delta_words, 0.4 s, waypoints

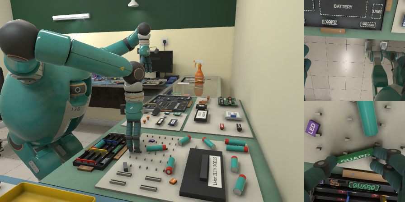R -58 303 656, 0 100 0, -9 0 -100, 50, tips 0 -34 145, 12 35 147, -12 31 146. L -42 123 1237, 0 100 0, -29 0 -96, 126, tips 0 75 145, 12 -74 147, -12 -74 147. Base. Camera 327, 0 24 97, 100 2 0

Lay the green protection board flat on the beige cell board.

R up 14 tipaway 0 close 18t500509498i500490498m500495499 L near 1 B499500500
